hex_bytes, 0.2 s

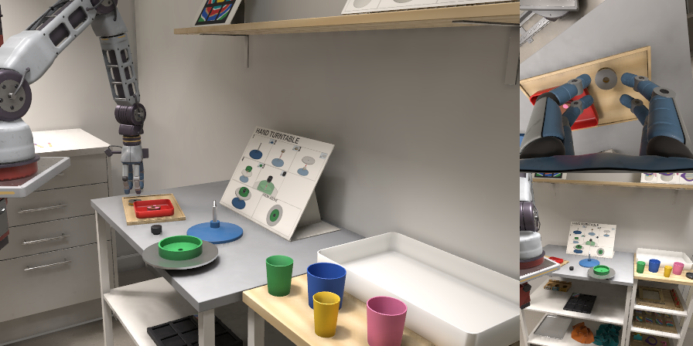R -422 455 1652, 0 100 0, -8 0 100, 42, tips 18 -29 147, 18 29 147, -18 29 147, -18 -29 147. Base. Camera 523, 0 24 97, 100 -1 0

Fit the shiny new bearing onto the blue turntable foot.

7FB800839800800800AA8800800800800800800800800800800800800800800800
